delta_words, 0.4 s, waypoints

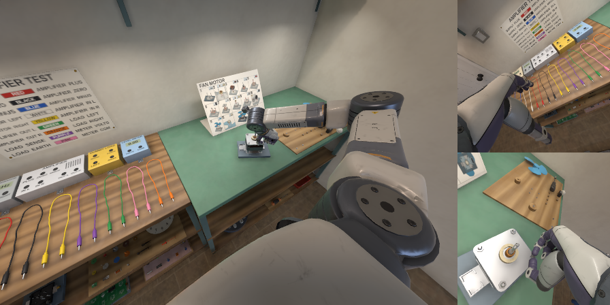R 172 529 560, -9 99 7, 88 4 48, 0, tips 18 35 106, 19 55 108, 7 44 66, -9 40 59, -21 40 53. L -518 226 -49, 0 100 0, 59 0 -81, 96, tips 15 12 123, 21 -106 124, 4 -106 125, -13 -107 122, -28 -104 102. Base. Camera 611, 0 73 69, 100 0 0

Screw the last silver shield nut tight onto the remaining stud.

R left 3 near 1 tipnear 4 cw 44 tipleft 3 open 1t501507496i501492495m500501497r499501497l500501499 L up 1 away 1 B500500500
